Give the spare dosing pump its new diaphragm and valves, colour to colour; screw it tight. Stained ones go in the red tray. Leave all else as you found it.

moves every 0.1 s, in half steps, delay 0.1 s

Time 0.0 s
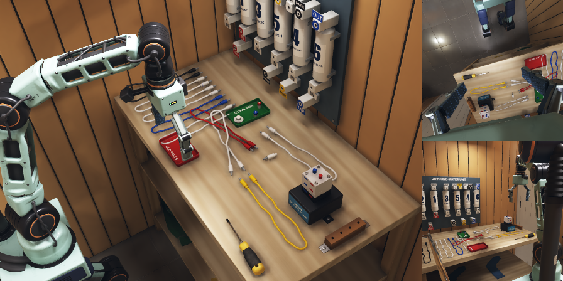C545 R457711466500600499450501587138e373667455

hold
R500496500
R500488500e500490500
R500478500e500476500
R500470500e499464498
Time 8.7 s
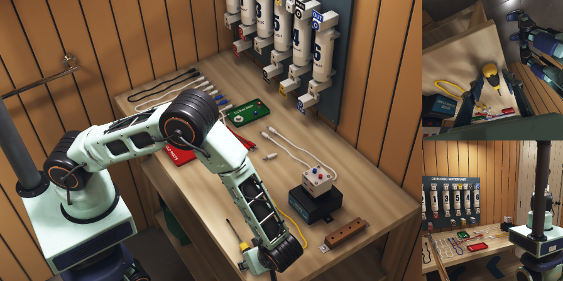C545 R502789427478586546410500457053e475656422

R500500500498500501460
R500500500498500501460
R500500500500500500460
R499500498500500500460
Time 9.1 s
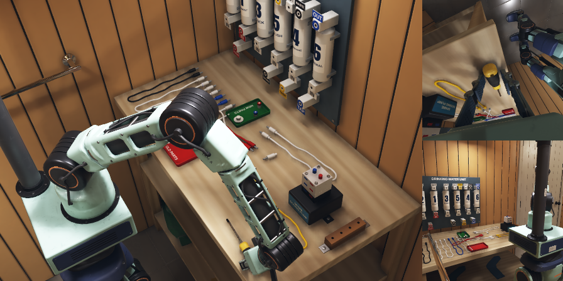C545 R502789427478587545410500457033e475656423

R500500500500500500467
R500500500
hold
hold
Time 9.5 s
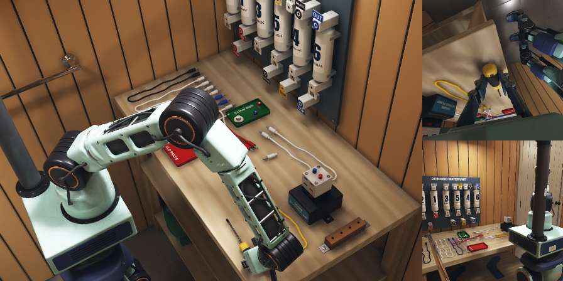C545 R502789427478587545410500457032e475656423

R500480500e487484490
R500458500e473468488
R500434500499500498500e466452502
R503416501495500498500
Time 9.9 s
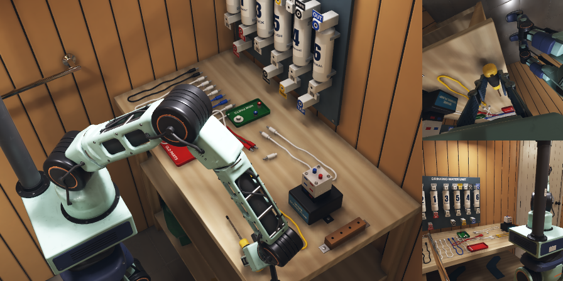C545 R502781427479587544410500457032e470650422

R512402501487498495500
R518394505478496490500
R524394505468496486500
R531396506459496481500
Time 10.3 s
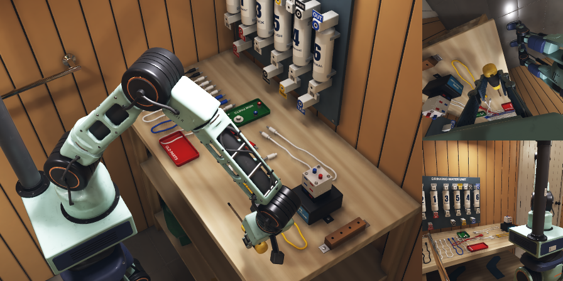C545 R506759428486595529410500455032e456632434

R538400507451496478500
R543406509447496475500
R554420513446496476500
R566434517445496474500
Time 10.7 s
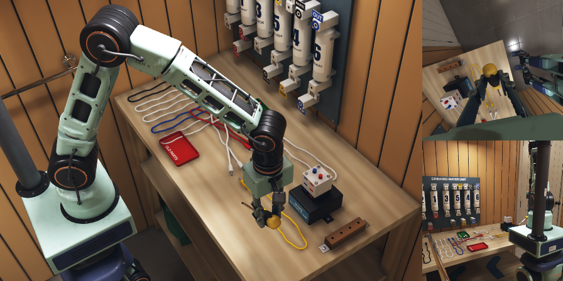C545 R514740429503600496412500453032e442623446

R580452522444496472500
R587468525445496470500e512520587
R596484530446498471500
R600496534446498471500
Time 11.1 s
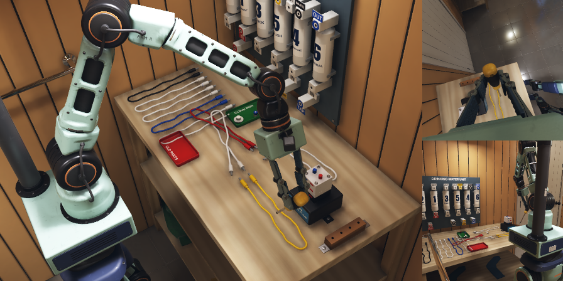C545 R534730436526584453413500451032e440625467

R600512533448498471500
R592524531453498473500
R569540522465498480500
R541548513479498487500
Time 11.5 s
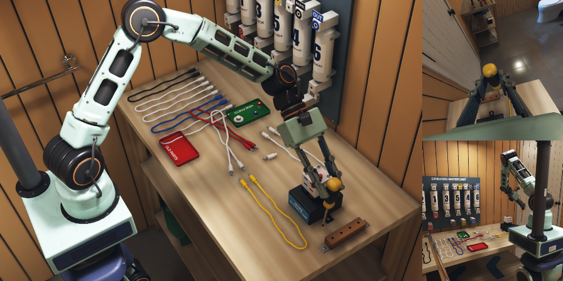C545 R553735443540559430413500450032e451644491

R516534502
R504514498497498499500
hold
hold
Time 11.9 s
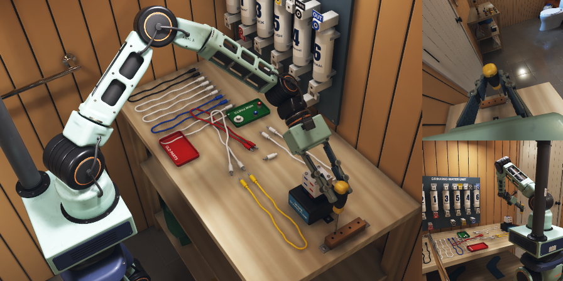C545 R555739444543555428414500449032e453649495

hold
hold
R500522504
R500544511500498500500
R501542508
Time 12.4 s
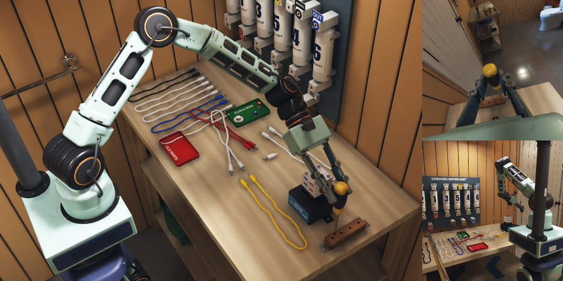C545 R555741444543555428414500449032e454650495

R499524503
R498518501
R500524500
hold
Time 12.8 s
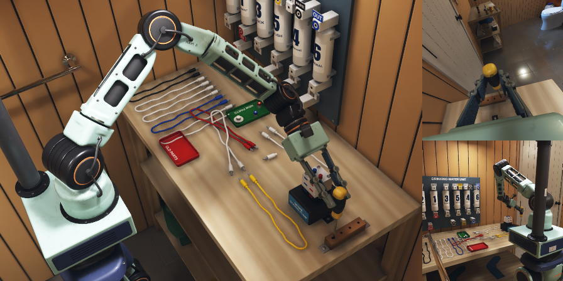C545 R554746445544554428414501448032e455654498

hold
R500508500
R500494500
R500490500
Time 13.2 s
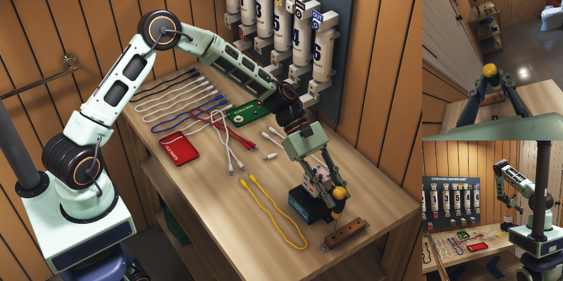C545 R554746445544554428414501448032e455654498

hold
R500504500
R501514502
R500518500
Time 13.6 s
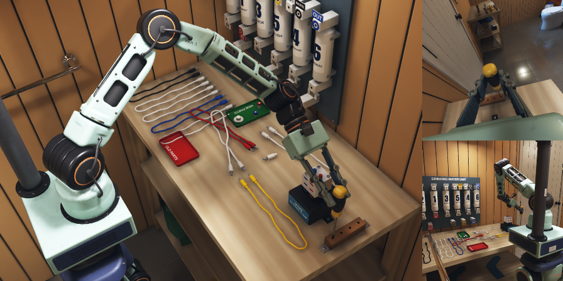C545 R554745445543555429414500448032e455653497

R500516500
hold
hold
hold
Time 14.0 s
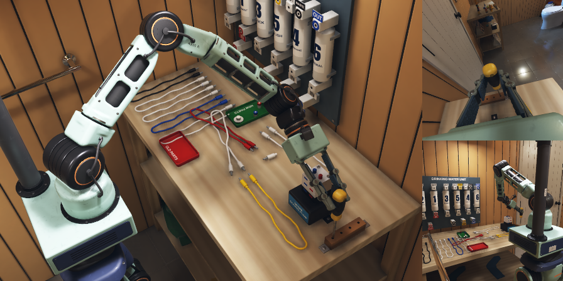C545 R555748445543555429414500448032e456655498

R500510500
R500520500
R500516500
hold
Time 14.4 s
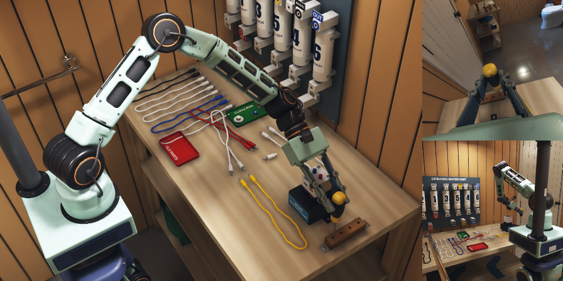C545 R554751445543555428414500448032e457657499

hold
R500510500
R500520500
R500516500
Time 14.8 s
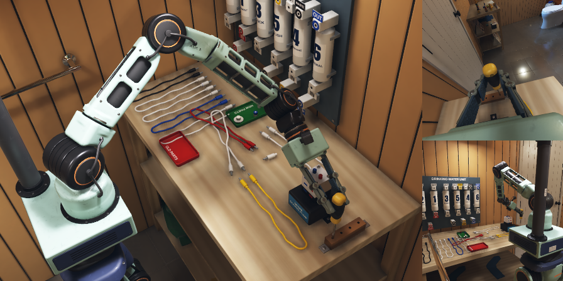C545 R554753445543555429414500448032e457658499

hold
hold
R502504499502500499530
hold
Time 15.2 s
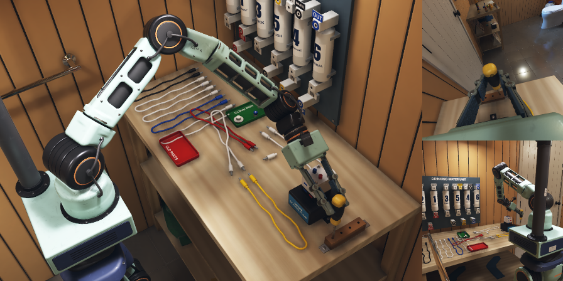C545 R554753445543555429414501448033e457658499

R500504500500500500500
hold
hold
hold
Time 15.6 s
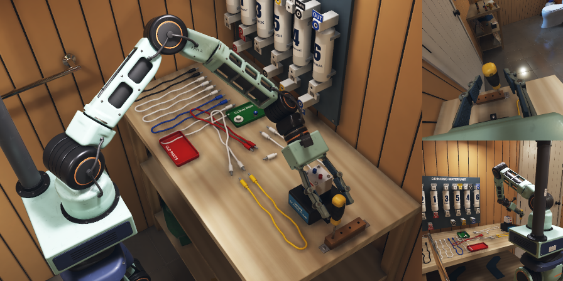C545 R554754445543555429414501448062e457658499

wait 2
R502500499514510507500
R504498498529522516500
R504498494541530519500
R505498496550536519500
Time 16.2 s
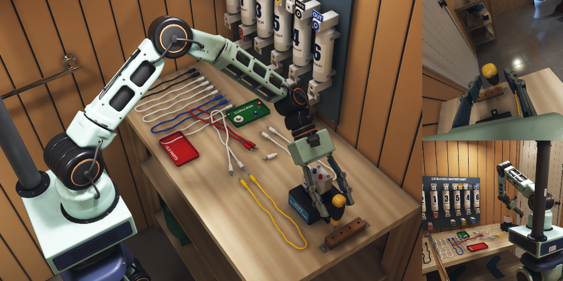C545 R555754445528571435408501461062e464653486

R505496498555542515500
R505496498555550511500
R505498498550560504500
R504500498543570499500
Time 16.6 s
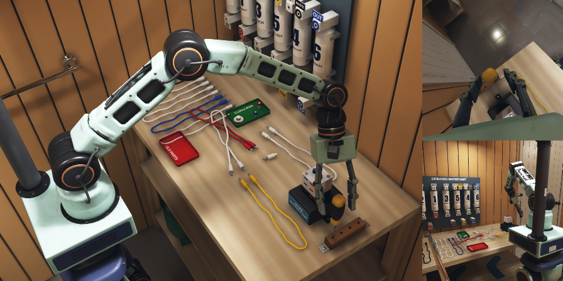C545 R556753444504591458400501492062e472653470

R503500497537578495500
R500500496531584491500
R500500496525584487500
R501500497521582484500e491482480
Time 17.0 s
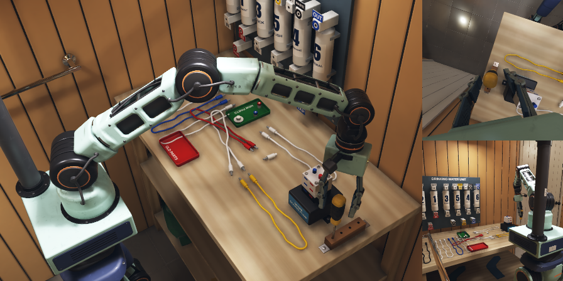C545 R556753443492599488418501557062e478657455

R499498498519572483500
R497500499513558485500
R499498498507534490500
R500500500
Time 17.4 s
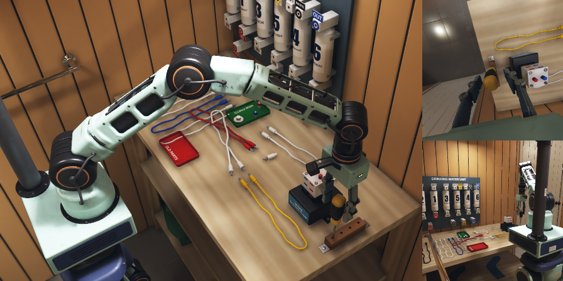C545 R556753443500600500448500585062e475652454

hold
hold
R498500496
R499500494
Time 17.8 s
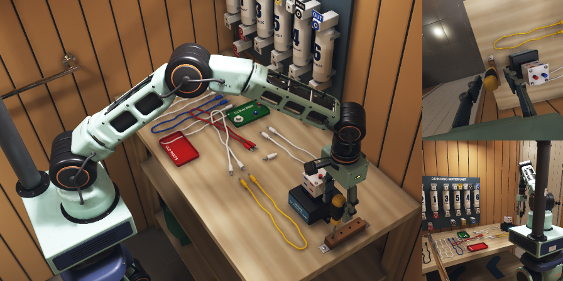C545 R556753443500600500449500586062e474651454

R499500494499500503500
hold
hold
hold
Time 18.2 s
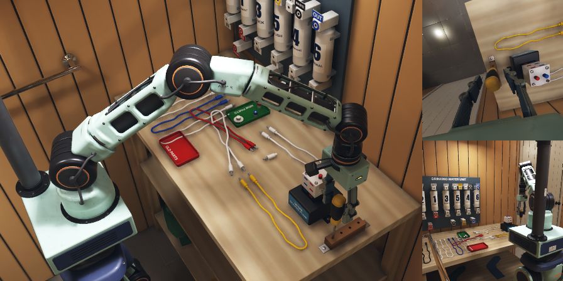C545 R556753442499600499449500586062e475652453

R500500500500500500460
R500500500500500500460
R500500500500500500460
R500500500500500500460
R500500500500500500460
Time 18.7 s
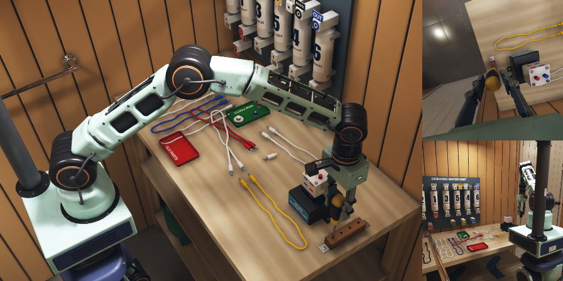C545 R556753442499600499450500586037e475652453

R500500500500500500470
hold
hold
hold
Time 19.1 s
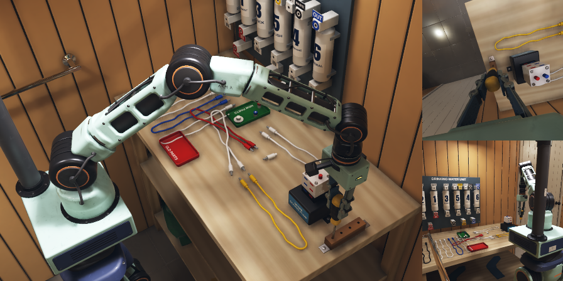C545 R556753442499600499450500586028e475652453

hold
R500468500
R500432500
R499402503500504500500
R499394507500512500500
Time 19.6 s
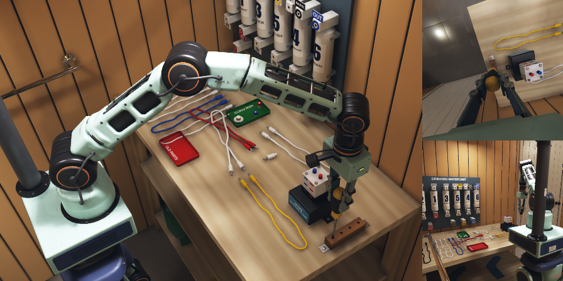C545 R556740442499600499451500587028e472648453

R500396520500540500500
R500408530500568500500
R499440538500586500500
R499468542500596500500
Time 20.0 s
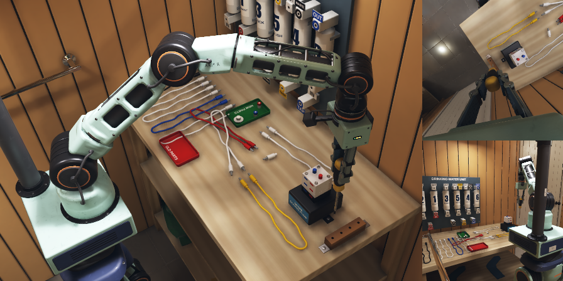C545 R556722447500600500485500599028e469644455

R500484544500602500500
R500488544500602500500
R500488544500602500500
R499488542501600502500e499512538
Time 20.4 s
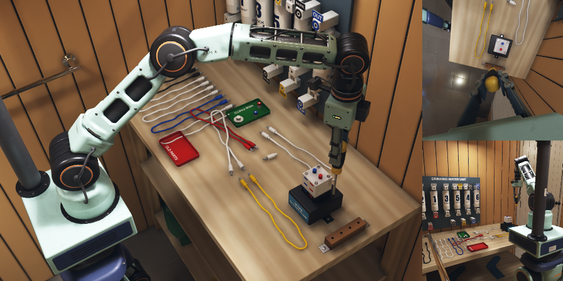C545 R555718457500600500564500577028e467645464

R500486544500602500500e499514538
R500488544500600500500e498512531
R500486544500600500500e499510527
R499486542500602500500e499510527
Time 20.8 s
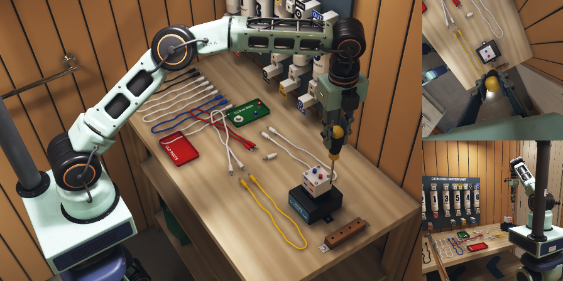C545 R555715467500600500599500510028e467648471

R499488542500600500500e501512526
R500488544501598502500e502516525
R501488537500586500500e503512521
R499492529500570500500
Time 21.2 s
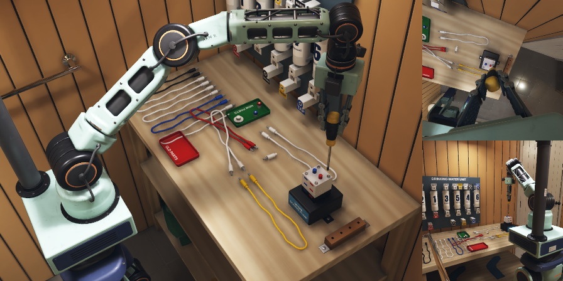C545 R555712476500600500582500443028e467650476

R498494516500540500500
hold
R500500500500502500500
hold
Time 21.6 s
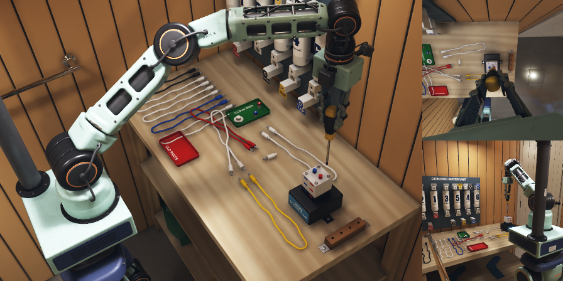C545 R555712478500600500571500429028e467651477

R501502497
R504512485
R508526473
R506528480
R503526492
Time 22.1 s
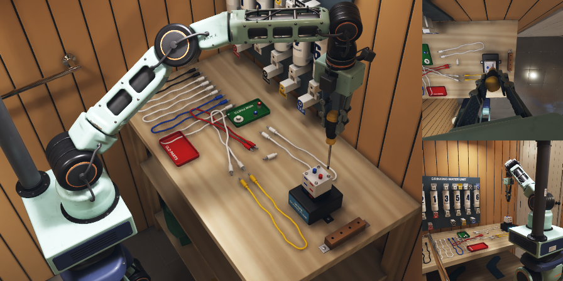C545 R555715475500600500571500429028e468652477

R500522500
R499520503500494500500
R500512500500456500500
R500512500500414500500
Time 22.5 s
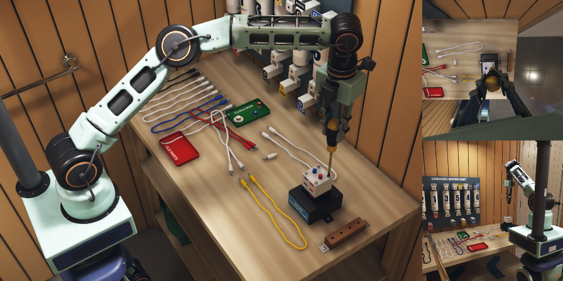C545 R556719474500600500572500430028e468652477

R502512499500392500500
R502512499500390500500
R502512499500390500500
R502512499500388500500
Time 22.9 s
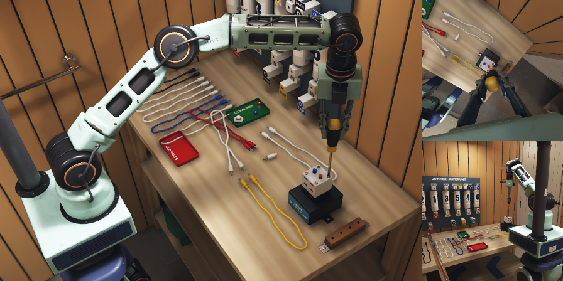C545 R555719474500600500600500506028e468649473

R504512498500392500500
R502510499500390500500
R502510499500388500500e502496490
R503510501500390500500e500496491
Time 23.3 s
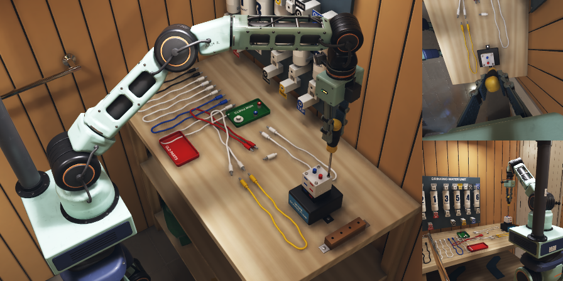C545 R555719474500600499563500577028e468648470

R503510501500390500500e501496487
R503510501502388499500e502494484
R502510499503390501500e501494482
R503510501503390501500
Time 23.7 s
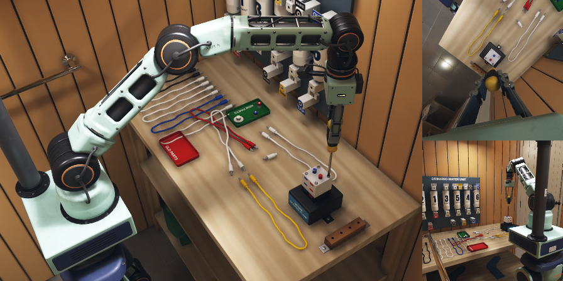C545 R555719474500600499486501599028e468647467

R503510501502390499500
R501510502502390499500
R501510502503392501500
R501510502501390502500
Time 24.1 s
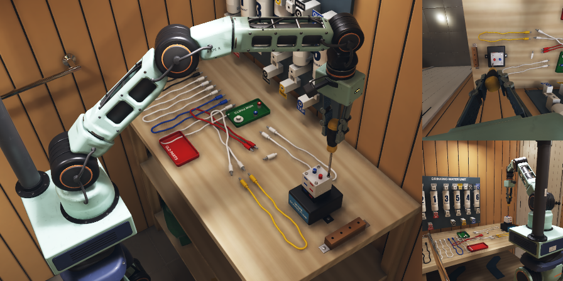C545 R556719474501600499418501557028e468646463

R501510502501388502500
R501510502503390501500
R500510500503388501500
R501510502501390502500
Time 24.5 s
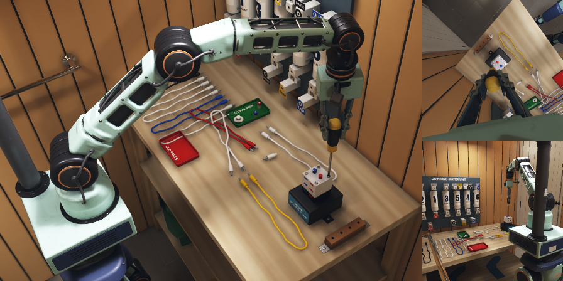C545 R556719474501600499402500478028e469645459

R501510502501390502500
R500510500501390502500
R500510500501390502500
R500510500501396502500e506504489
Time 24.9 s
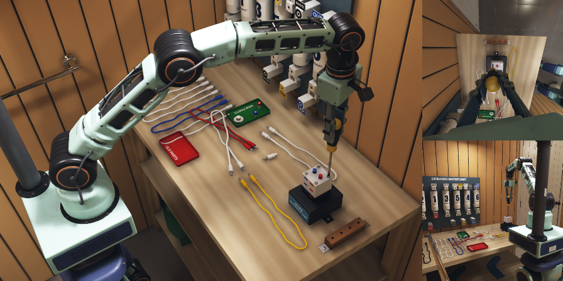C545 R556719474501600499450500414028e469645455

R500510500501434502500e505504496
R499510498501476502500e503502497
hold
hold
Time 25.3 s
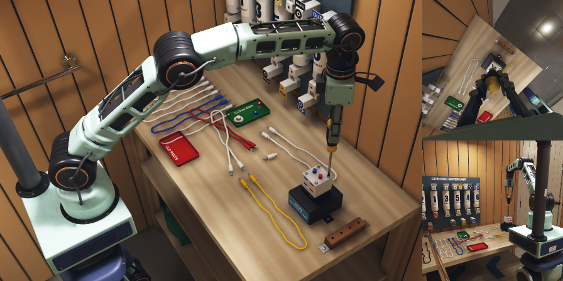C545 R556719474501600500487500401028e469645455

R500496500
R500486500499508503500
R500484500499548503500
R500492500500588500500
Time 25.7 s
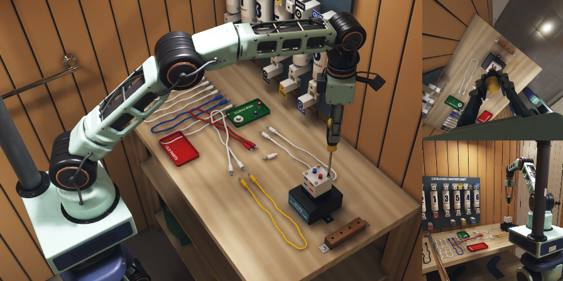C545 R556717474500600500481500402028e470646455

R499498498500606500500
R499498498500610500500
R501498497500610500500
R499500498498608501500
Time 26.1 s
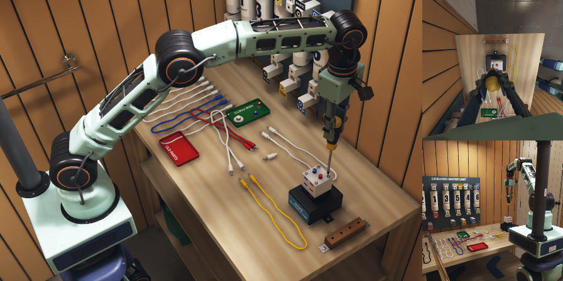C545 R556717474500600500416500446028e469646458

R500500500498610501500
R500500500498612501500
R499500498500612500500
R499500498500608500500
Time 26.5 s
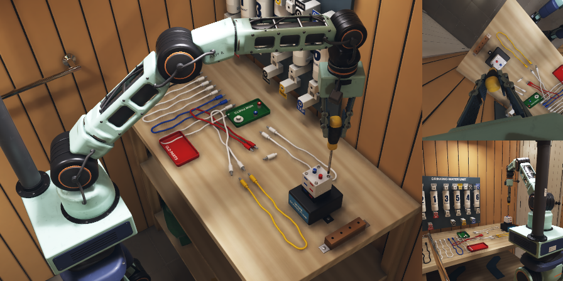C545 R556717474499600500401500516028e469646461

R498498501500610500500
R498500501500610500500
R498500501498610501500e497504523
R500500500498612501500
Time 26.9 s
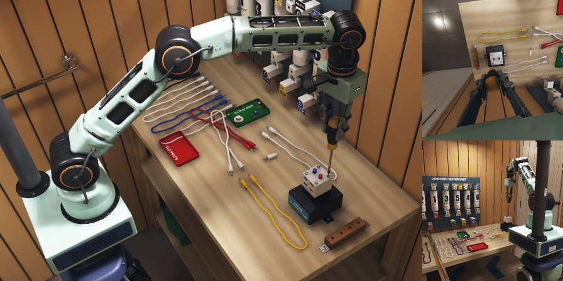C545 R556717474500600500454500589028e468646465

R501500502500608500500
R500500500500610500500
R500500500500610500500
R499500503500612500500
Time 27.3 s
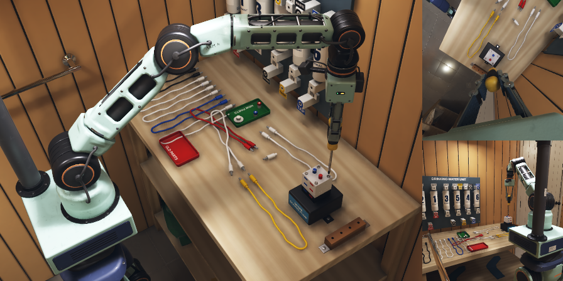C545 R555717474500600500535500594028e468647469

R499500503500610500500
R500500500500610500500
R500500500498612501500
R501502502498604501500
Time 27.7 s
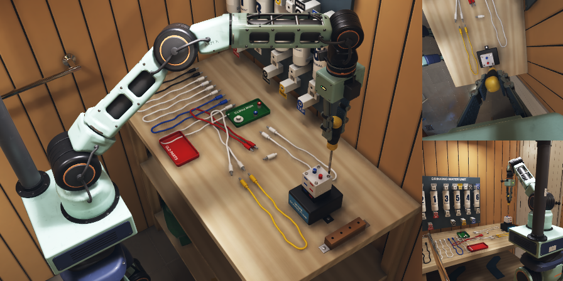C545 R555717474500600500593500537028e468648472

R501500502500566500500
hold
hold
R500500500500500500500
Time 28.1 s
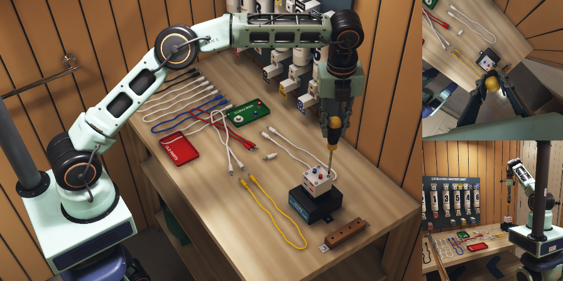C545 R556717474500600500600500499028e468649473

hold
hold
R500502500
R500504500
R501512502e500506509
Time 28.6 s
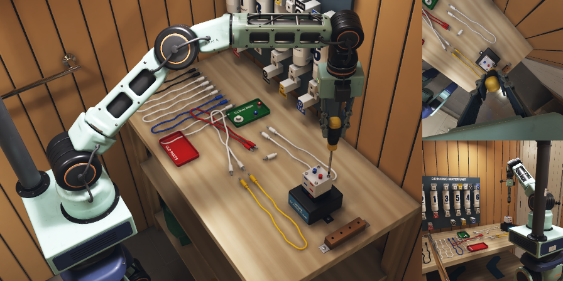C545 R556718474500600500600500498028e468649473

R499516503500492500500
R500512500500454500500
R499508498500412500500
R501508497501394502500
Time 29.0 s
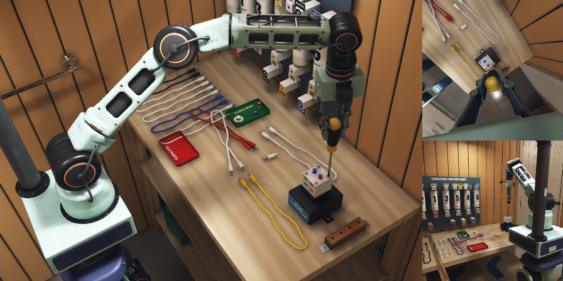C545 R555719474500600500595500531028e467649473

R502508499500388500500
R502508499500388500500
R502506499500388500500
R502506499502388499500
